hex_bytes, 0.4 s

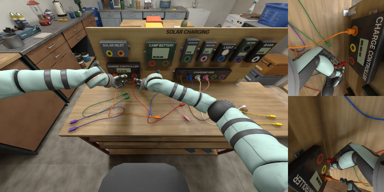R -56 407 470, -67 3 74, 0 100 -4, 0, tips 13 31 105, 13 49 106, 5 38 52. L -106 366 438, 70 13 70, 18 -98 1, 13, tips 13 -21 104, 13 -57 105, 5 -36 62. Base. Head 0 42. Camera 504, 0 76 64, 100 0 0

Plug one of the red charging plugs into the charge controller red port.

82F81286F8E378D72CFE38098077F48008008008008008008267C7893800800800D6E800800800800800800800800800800800800800800
